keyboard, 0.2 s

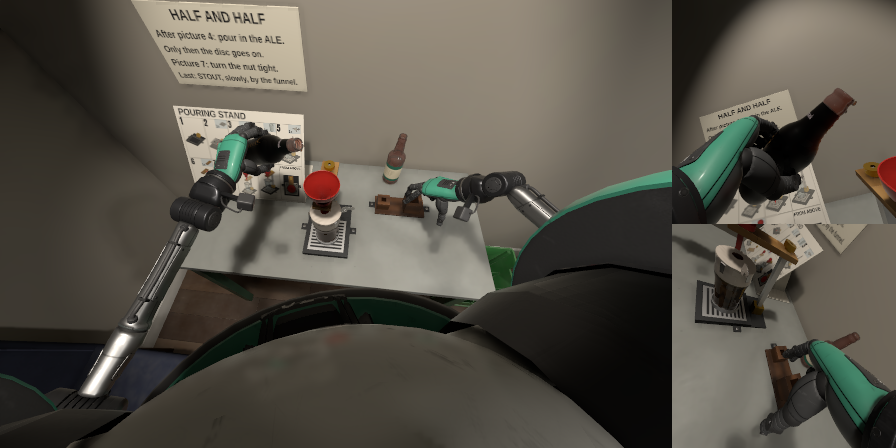R 255 551 354, 0 100 -1, -69 1 72, 96, tips 15 -11 123, 23 102 125, 7 104 125, -10 41 66, -22 39 59. L -165 385 415, 42 60 68, 7 73 -68, 48, tips 17 -16 124, 21 -79 126, 4 -80 125, -13 -81 121, -27 -89 109. Base. Head -14 60. Camera 704, 0 87 49, 100 0 0

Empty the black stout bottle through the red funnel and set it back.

L> a22 f6 w4 k3 q2 l7 x15
